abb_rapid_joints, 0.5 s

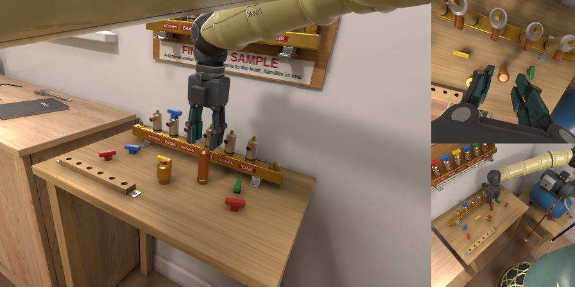R joints 107 25 70 105 100 74 -121, 697 29 889, 4 1 -100, 28 -96 0, 45. Torso joints 560. Camera 283 -379 1131, 68 61 -40, 70 -71 9
MoveAbsJ [107.3,25.4,70.3,105.1,100.5,73.6,-120.7], vmax, fine, tool0;
g_MoveTo 45.4;
Set_torso [559.8];

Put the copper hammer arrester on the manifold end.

MoveAbsJ [107.1,25.3,70.2,105.0,100.4,73.5,-120.7], vmax, fine, tool0;
